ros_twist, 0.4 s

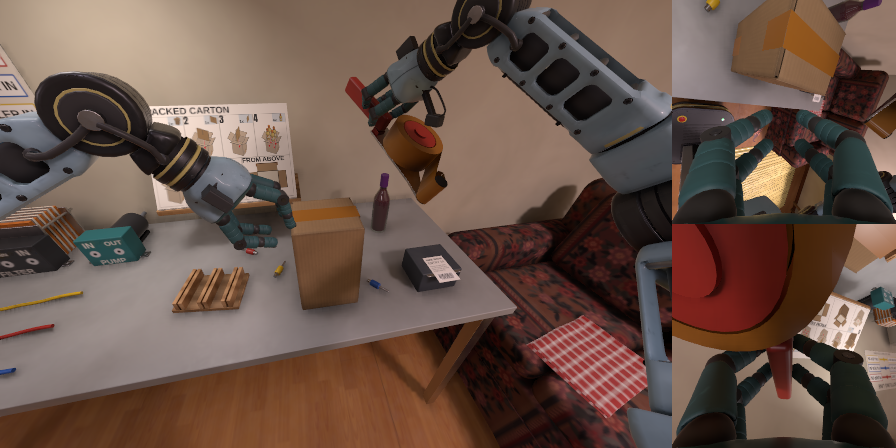R 629 -184 455, 72 35 -60, -45 89 -2, 15, tips 19 -17 131, 19 14 130, -19 14 129, -19 -17 131. L 448 29 322, 19 -58 -79, 24 -75 61, 24, tips 19 20 131, 19 -20 131, -19 -20 131, -19 20 131. Base. Head -10 35. Camera 141 -16 533, 80 -14 -58, -17 -98 0

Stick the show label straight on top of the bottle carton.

right_twist: {linear: {x: -0.012, y: -0.154, z: -0.135}, angular: {x: -0.09, y: 0.67, z: -0.75}}
right_gripper: {position: 0.000}
right_thumb: {thumb_x: 0.000, thumb_y: 0.000, thumb_z: 0.000}
right_index: {index_x: 0.000, index_y: 0.000, index_z: 0.000}
right_middle: {middle_x: 0.000, middle_y: 0.000, middle_z: 0.000}
right_ring: {ring_x: 0.000, ring_y: 0.000, ring_z: 0.000}
left_twist: {linear: {x: 0.000, y: 0.000, z: 0.000}, angular: {x: 0.00, y: 0.00, z: 0.00}}
left_gripper: {position: 0.023}
left_thumb: {thumb_x: 0.000, thumb_y: 0.000, thumb_z: 0.000}
left_index: {index_x: 0.000, index_y: 0.000, index_z: 0.000}
left_middle: {middle_x: 0.000, middle_y: 0.000, middle_z: 0.000}
left_ring: {ring_x: 0.000, ring_y: 0.000, ring_z: 0.000}
cmd_vel: {linear: {x: 0.000, y: 0.000}, angular: {z: 0.000}}
head: {pan: 0.00, tilt: 0.00}
